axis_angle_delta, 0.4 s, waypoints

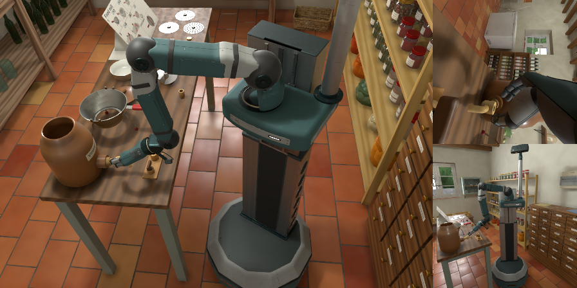R 338 -434 102, -8 -76 -64, 96 -23 15, 43, tips 15 17 124, 21 74 125, 4 75 125. Base. Camera 829 413 1186, -52 -41 -75, -57 82 -5

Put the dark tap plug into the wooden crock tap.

position: -2.3 3.4 1.9; rotation: 0.66 -0.55 -0.52 30.8; gripper: 4.1; thumb: 0.0 0.1 0.0; index: 0.0 0.0 0.0; middle: 0.0 0.0 0.0
base: 0.0 0.0 0.0
